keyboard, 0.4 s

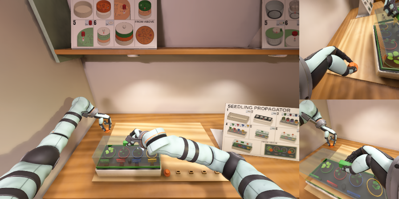R -100 413 304, -65 76 -4, 1 5 100, 12, tips 13 28 105, 17 52 106, 4 52 105. L -264 472 443, 16 90 -41, -80 -12 -59, 6, tips 14 -26 104, 14 -51 106, 5 -38 53. Base. Camera 596, 0 51 86, 100 0 0

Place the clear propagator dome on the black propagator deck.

R> a1 f7 x12 thumb -1 -1 -1 L> x6
